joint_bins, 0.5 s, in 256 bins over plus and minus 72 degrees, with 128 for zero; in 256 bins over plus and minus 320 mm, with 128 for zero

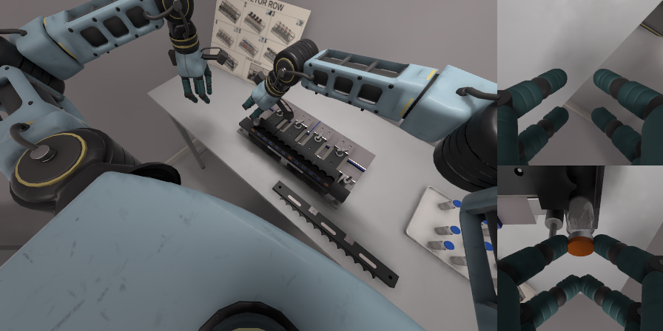R joints 100 -10 -105 68 -73 50 88, 458 226 149, 10 46 -88, -98 22 0, 16, tips 19 -15 130, 19 17 130, -19 6 127, -19 -6 127. L joints 89 86 -78 119 -85 99 -120, 387 369 195, 0 0 -100, -89 -46 0, 20, tips 19 18 131, 19 -18 131, -19 -18 131, -19 18 131. Torso joints 692. Base. Camera 107 35 551, 38 23 -90, 52 -86 0

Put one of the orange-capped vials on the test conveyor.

128 128 128 128 128 128 128 2 128 128 128 128 128 128 128 128 128 128 128 128 128 128 128 128 128 128 128 45 128 128 128 128 128 128 128 128 128 128 128 128 128 128 128 128
